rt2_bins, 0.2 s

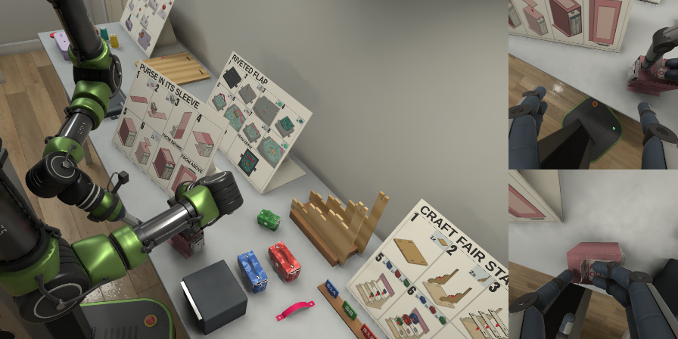R 311 57 944, -14 14 -98, 67 -71 -20, 26, tips 0 -37 146, 12 7 143, -12 5 144. L 167 85 971, 27 47 -84, 73 -67 -13, 126, tips 0 75 146, 12 -74 147, -12 -74 147. Base. Camera 325 -553 1725, 17 71 -69, 98 -15 9

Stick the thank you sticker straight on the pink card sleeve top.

0 129 128 131 128 128 124 199 128 128 128 128 128 128 128 128 128 128 128 128 128 128 128 0 128 128 128 128 128 128 128 128 128 128 128 128
